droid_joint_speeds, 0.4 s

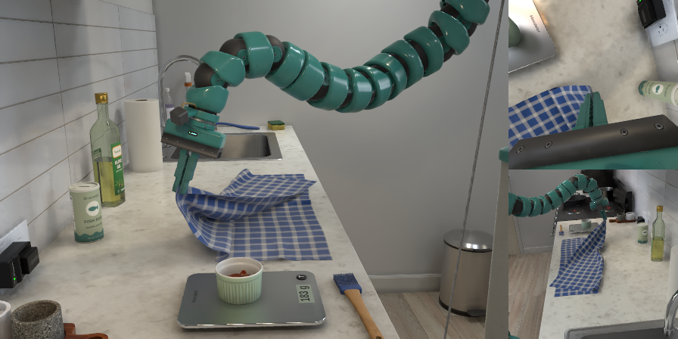R joints 45 21 -20 13 -21 -33 -56, 782 -429 1056, 32 -12 -94, 55 -79 28, 3. Torso joints 813. Camera 1352 334 1327, -69 -68 -25, -70 72 -2

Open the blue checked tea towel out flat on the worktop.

[-0.23, 0.08, 0.29, -0.20, 0.37, 0.28, 0.08, 1.00, -0.002]
